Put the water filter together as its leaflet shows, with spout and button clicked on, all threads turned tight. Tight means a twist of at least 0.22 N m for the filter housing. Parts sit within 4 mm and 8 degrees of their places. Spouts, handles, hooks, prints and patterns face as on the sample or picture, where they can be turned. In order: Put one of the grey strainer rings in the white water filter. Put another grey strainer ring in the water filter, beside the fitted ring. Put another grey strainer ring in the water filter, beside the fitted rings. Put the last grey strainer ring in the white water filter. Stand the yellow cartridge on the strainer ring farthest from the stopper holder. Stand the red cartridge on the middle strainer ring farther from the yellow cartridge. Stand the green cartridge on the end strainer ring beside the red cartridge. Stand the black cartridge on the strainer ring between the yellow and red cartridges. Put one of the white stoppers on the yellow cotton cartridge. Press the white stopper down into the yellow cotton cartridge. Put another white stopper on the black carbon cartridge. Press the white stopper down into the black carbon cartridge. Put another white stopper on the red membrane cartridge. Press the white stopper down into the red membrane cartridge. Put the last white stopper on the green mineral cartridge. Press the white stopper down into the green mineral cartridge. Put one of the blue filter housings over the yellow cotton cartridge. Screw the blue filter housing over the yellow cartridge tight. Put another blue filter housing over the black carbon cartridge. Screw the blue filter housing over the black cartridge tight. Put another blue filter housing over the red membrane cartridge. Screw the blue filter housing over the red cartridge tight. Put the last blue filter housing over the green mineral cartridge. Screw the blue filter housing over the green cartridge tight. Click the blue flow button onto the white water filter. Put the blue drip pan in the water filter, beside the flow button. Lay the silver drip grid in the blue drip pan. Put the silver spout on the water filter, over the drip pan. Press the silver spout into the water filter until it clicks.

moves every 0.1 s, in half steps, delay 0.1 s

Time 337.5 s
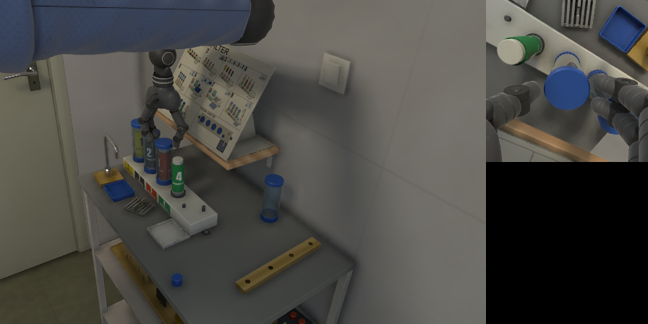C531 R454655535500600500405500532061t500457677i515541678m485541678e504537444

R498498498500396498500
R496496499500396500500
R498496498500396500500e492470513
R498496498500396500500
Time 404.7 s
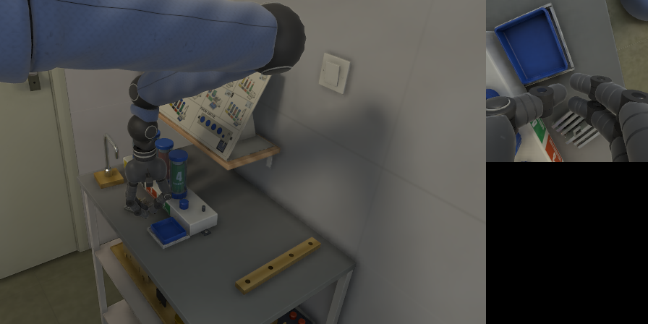C531 R449689491503600501403503477006t500485675i515514677m485514677e517546430

R473492547500538502500
R473492545502540500500
R475494545502540500500e474514523
R475496543500538502500e472514524
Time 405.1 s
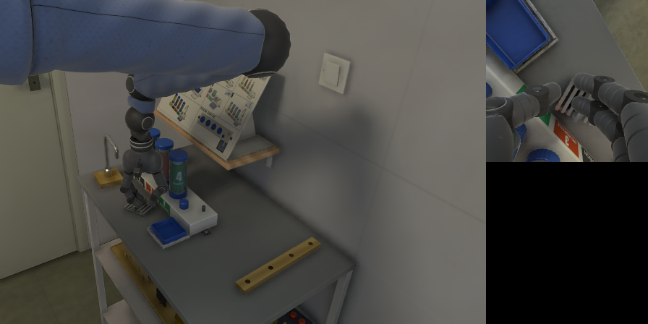C531 R444688501502600500400501506013t500481676i515517678m485517678e511550435

R476496541500536502500
R479496535502536500500
R482496528502530500500
R489498517502520500500
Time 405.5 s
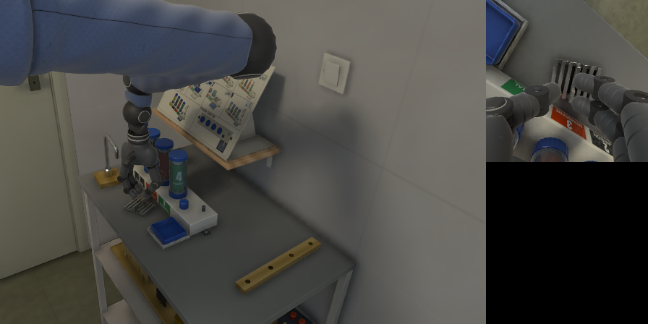C531 R440688509500600500406500533013t500481676i515517678m485517678e506552440

R495498507500512500500
hold
hold
R496498499
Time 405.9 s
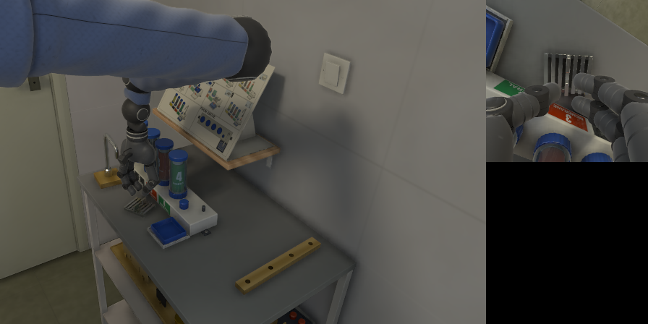C531 R439688512500600500410500543013t500481676i515517678m485517678e504554441

hold
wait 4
R496510497
R497524495
R497536493500502500500
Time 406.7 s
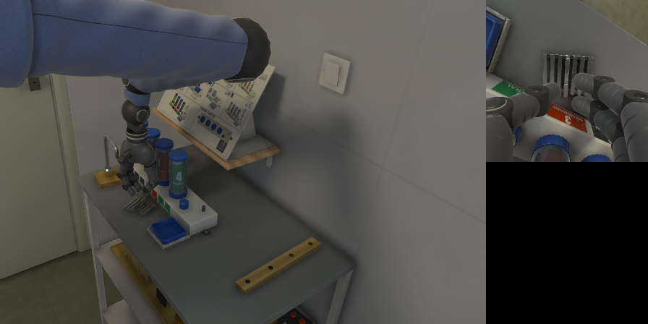C531 R438690512500600500410500543013t500481676i515517678m485517678e504555441

R499538496
R498534498e490520502
R498524500t500503500i500496500m500496500
R498510500t500504500m500495500
